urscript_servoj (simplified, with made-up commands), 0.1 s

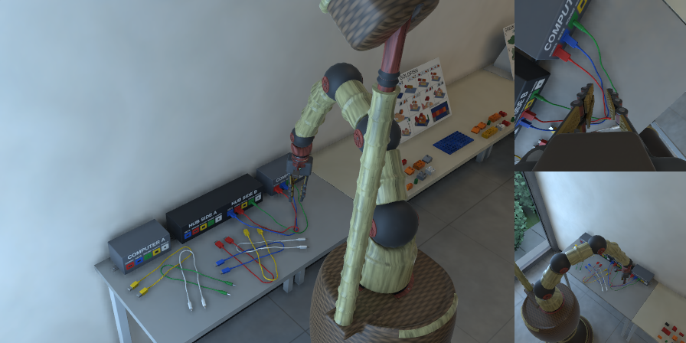R joints 17 38 32 79 0 29 29, 620 -183 86, 1 0 -100, -72 -69 -1, 27. Torso joints 341. Base. Camera -592 879 1423, 65 -46 -61, -57 -82 3
servoj([0.3024, 0.6707, 0.5585, 1.3828, 0.0005, 0.5111, 0.5011])
rq_move(203)
set_torso([0.341])
set_base([0.000, 0.000, 0.0000])

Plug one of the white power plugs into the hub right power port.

servoj([0.2914, 0.6235, 0.5878, 1.4445, 0.0100, 0.4751, 0.6782])
set_base([0.000, 0.000, 0.0004])
